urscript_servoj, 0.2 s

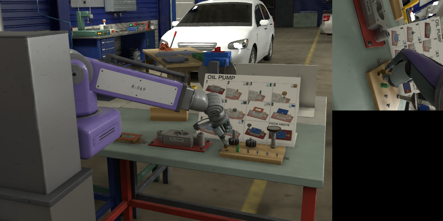R joints 49 71 16 43 -45 -107, 489 -377 51, 18 -40 -90, 91 42 0, 0, tips 14 38 122, 16 62 122, 7 32 73, -8 28 66, -17 31 58. Torso joints 659. Base. Camera -865 -638 563, 90 34 -27, 34 -94 -3
servoj([0.8589, 1.2411, 0.016, 0.7488, -0.7818, -1.8723])
rq_move(255)
set_thumb([0.014, 0.038, 0.122])
set_index([0.016, 0.062, 0.122])
set_middle([0.007, 0.032, 0.073])
set_ring([-0.008, 0.028, 0.066])
set_little([-0.017, 0.031, 0.058])
set_torso([0.659])
set_base([0.000, 0.000, 0.0000])

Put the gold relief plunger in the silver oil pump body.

servoj([0.8231, 1.2880, 0.011, 0.7493, -0.8952, -1.9265])
rq_move(254)
set_thumb([0.015, 0.043, 0.120])
set_index([0.016, 0.058, 0.121])
set_middle([0.007, 0.033, 0.073])
set_ring([-0.008, 0.028, 0.065])
set_little([-0.017, 0.031, 0.060])
set_base([0.000, 0.000, -0.0001])
